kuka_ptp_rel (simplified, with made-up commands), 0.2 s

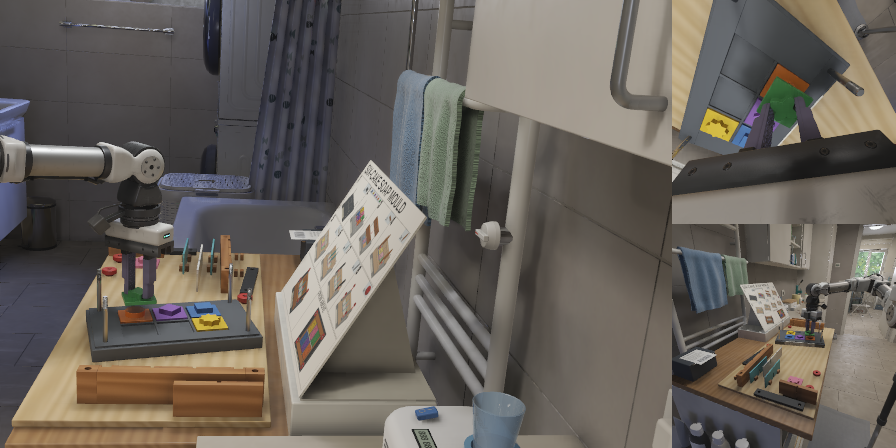R joints 85 103 -88 124 -77 84 -21, 608 -143 88, 0 1 -100, -86 51 1, 28. Torso joints 616. Camera 760 -1424 552, 14 96 -25, 99 -13 7

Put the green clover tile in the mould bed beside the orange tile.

PTP_REL {A1 2.14, A2 -0.74, A3 -1.04, A4 -3.48, A5 -0.82, A6 0.31, A7 -5.21}
GRIP(0.0)
